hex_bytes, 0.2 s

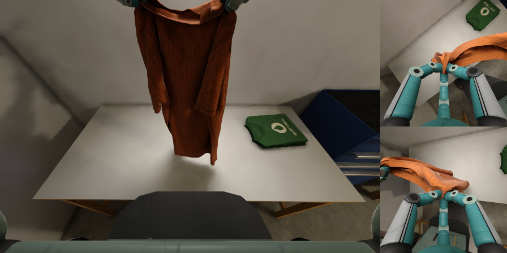R 74 21 326, -32 86 40, 76 48 -43, 1, tips 0 -12 144, 4 5 142, -6 4 143. L -114 21 389, 25 87 43, 96 -18 -20, 3, tips 0 11 144, 9 -3 143, -7 -3 143. Base. Head 0 48. Camera 1542, 0 74 67, 100 0 0

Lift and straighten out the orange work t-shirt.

8A37D083F7FE824661EDA8008008008008008008008008007627EE7A87E77D763DED7800800800800800800800800800800800800800800
